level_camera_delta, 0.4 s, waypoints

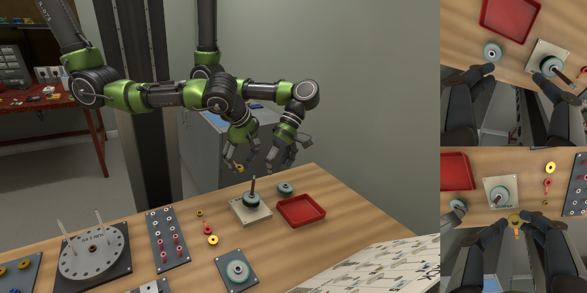R 70 374 526, 0 100 0, -91 0 -41, 19, tips 0 -18 146, 12 18 147, -12 18 146. L 205 412 581, 1 100 0, -78 0 -63, 63, tips 0 41 146, 12 -39 147, -12 -40 147. Base. Camera 561, 1 51 86, 100 -3 0

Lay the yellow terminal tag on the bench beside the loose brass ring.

R415570507500500500485t500507498i500494498m500496499 L418472446501517500501t500501500i500500500m500500500 B500500500
